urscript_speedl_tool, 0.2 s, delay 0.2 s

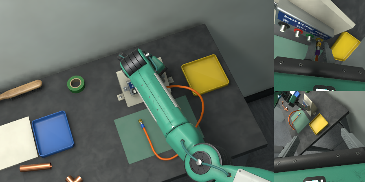R 316 1115 929, -78 61 -14, 12 38 92, 110. L -66 1312 768, 27 94 23, 72 -35 60, 19. Camera 1385, -9 87 49, 99 11 0

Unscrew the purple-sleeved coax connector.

speedl(in_tool([0.000, -0.001, 0.001, 0.00, 0.00, 0.00]), a=5) # right
rq_move(0) # right
speedl(in_tool([-0.001, 0.002, 0.000, 0.78, 0.02, 0.93]), a=5) # left
rq_move(211) # left
